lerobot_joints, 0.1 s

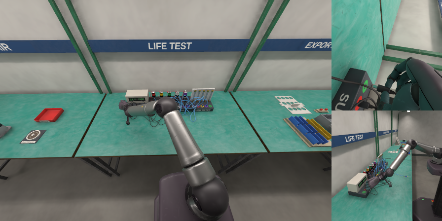R joints -24 72 29 61 -145 23 58, 709 464 99, 81 -13 -57, 20 98 7, 1, tips 19 34 107, 19 55 108, 7 45 62, -10 43 56, -22 42 51. Torso joints 698. Base. Camera 22 154 783, 67 -2 -74, -3 -100 0
{"j1.pos": -24.4, "j2.pos": 71.9, "j3.pos": 29.4, "j4.pos": 60.7, "j5.pos": -145.3, "j6.pos": 23.2, "j7.pos": 58.1, "grip.pos": 2, "thumb_x.pos": 19.0, "thumb_y.pos": 33.6, "thumb_z.pos": 106.5, "index_x.pos": 19.0, "index_y.pos": 55.1, "index_z.pos": 107.7, "middle_x.pos": 6.6, "middle_y.pos": 45.1, "middle_z.pos": 62.5, "ring_x.pos": -10.1, "ring_y.pos": 43.3, "ring_z.pos": 55.7, "little_x.pos": -21.7, "little_y.pos": 41.8, "little_z.pos": 50.8, "t1.pos": 698.4, "forward.pos": 0.0, "left.pos": 0.0, "turn_left.pos": 0.0}

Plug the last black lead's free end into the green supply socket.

{"j1.pos": -25.7, "j2.pos": 78.0, "j3.pos": 30.0, "j4.pos": 54.1, "j5.pos": -157.2, "j6.pos": 28.2, "j7.pos": 61.6, "grip.pos": 0, "thumb_x.pos": 19.6, "thumb_y.pos": 46.6, "thumb_z.pos": 99.6, "index_x.pos": 21.7, "index_y.pos": 40.5, "index_z.pos": 98.1, "middle_x.pos": 6.6, "middle_y.pos": 44.3, "middle_z.pos": 63.0, "ring_x.pos": -10.2, "ring_y.pos": 43.6, "ring_z.pos": 55.4, "little_x.pos": -21.4, "little_y.pos": 41.8, "little_z.pos": 50.8, "t1.pos": 698.2, "forward.pos": 0.2, "left.pos": 0.0, "turn_left.pos": 0.0}
